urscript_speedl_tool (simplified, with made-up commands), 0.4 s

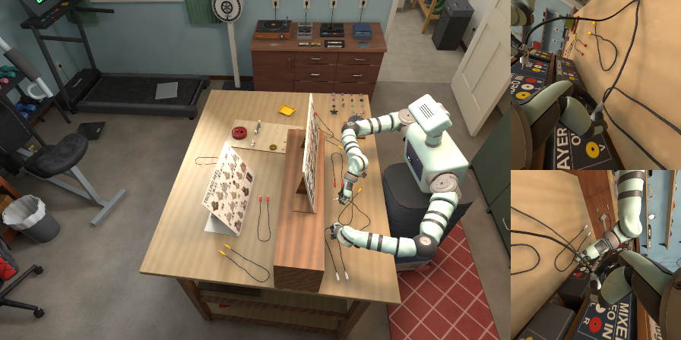R 330 1240 857, -46 89 7, -12 1 -99, 0, tips 15 32 90, 16 52 91, 5 38 52. L 290 1366 739, -35 94 6, -16 1 -99, 2, tips 15 -29 90, 15 -48 92, 5 -38 52. Base. Camera 1413, -5 76 65, 100 6 0

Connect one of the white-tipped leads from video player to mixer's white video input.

right: speedl(in_tool([-0.046, -0.002, 0.049, 0.00, 0.00, 0.00]), a=5)
right: rq_move(255)
right: set_thumb([0.001, -0.009, 0.005])
right: set_index([-0.001, 0.005, 0.002])
right: set_middle([0.000, 0.000, 0.000])
left: speedl(in_tool([-0.025, -0.003, 0.016, 0.00, 0.00, 0.00]), a=5)
left: rq_move(255)
left: set_thumb([-0.002, 0.012, 0.006])
left: set_index([-0.002, -0.010, 0.005])
left: set_middle([0.000, 0.000, 0.000])
set_base([0.000, 0.000, 0.000])
